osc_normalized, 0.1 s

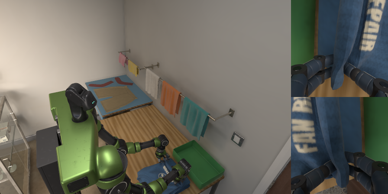R 630 -108 97, 41 13 -90, 91 0 41, 4, tips 0 -9 143, 12 12 146, -12 11 145. L 629 96 97, 41 -12 -90, -91 0 -42, 5, tips 0 10 143, 12 -12 146, -12 -12 146. Base. Camera -4 -645 1349, 41 73 -54, 88 -48 3

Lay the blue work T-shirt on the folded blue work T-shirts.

[0.042, -0.002, -0.027, 0.007, 0.035, 0.000, 1.00, 0.000, 0.000, 0.000, 0.000, 0.000, 0.000, 0.000, 0.000, 0.000, 0.034, 0.004, -0.028, 0.006, 0.027, 0.000, 1.00, 0.000, 0.013, 0.001, 0.000, 0.000, 0.000, 0.000, 0.000, 0.000, 0.000, 0.000, 0.000]
